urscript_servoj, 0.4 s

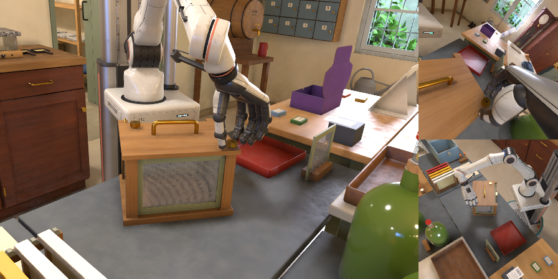R joints 8 34 82 3 100 -156, 612 40 949, -1 1 -100, -29 96 1, 43, tips 21 34 177, 30 98 178, 5 98 178, -18 99 173, -39 101 155. Torso joints 495. Base. Camera 1295 -445 1282, -79 48 -38, 49 87 8
servoj([0.1380, 0.5993, 1.4296, 0.0543, 1.7494, -2.7193])
rq_move(175)
set_thumb([0.021, 0.034, 0.177])
set_index([0.030, 0.098, 0.178])
set_middle([0.005, 0.098, 0.178])
set_ring([-0.018, 0.099, 0.173])
set_little([-0.039, 0.101, 0.155])
set_torso([0.495])
set_base([0.000, 0.000, 0.0000])

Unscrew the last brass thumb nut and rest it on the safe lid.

servoj([0.1693, 0.3142, 1.8495, 0.5286, 1.0546, -1.9858])
rq_move(176)
set_thumb([0.022, 0.034, 0.177])
set_index([0.030, 0.097, 0.178])
set_ring([-0.018, 0.098, 0.173])
set_little([-0.039, 0.102, 0.155])
